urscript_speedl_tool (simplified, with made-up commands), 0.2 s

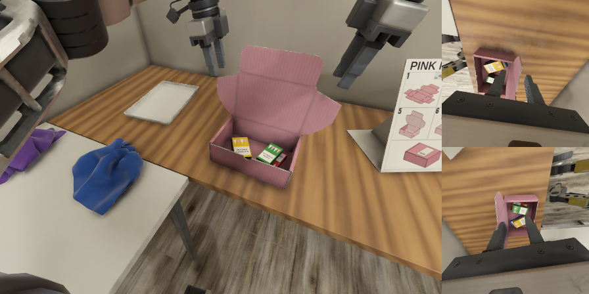R 239 154 349, -15 99 5, -26 1 -97, 40. L -9 202 515, 20 98 -1, 45 -8 89, 40. Base. Head 14 45. Camera 431, 0 71 71, 100 0 0

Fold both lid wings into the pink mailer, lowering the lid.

right: speedl(in_tool([0.128, -0.061, 0.153, 0.10, -0.06, 0.75]), a=5)
right: rq_move(162)
left: speedl(in_tool([-0.005, 0.010, 0.004, -0.01, 0.01, 0.04]), a=5)
left: rq_move(162)
set_base([0.000, 0.000, 0.00])
set_head([0.00, 0.00])
